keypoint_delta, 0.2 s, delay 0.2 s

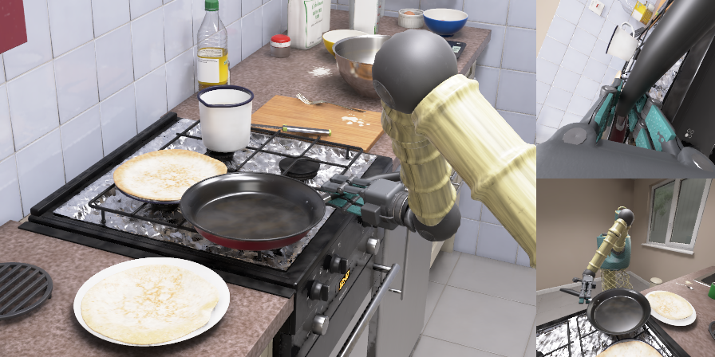R 145 820 1583, -75 11 66, 21 98 7, 22. Camera 904, 0 45 89, 100 -1 0

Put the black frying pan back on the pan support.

R500503503504518501493475497
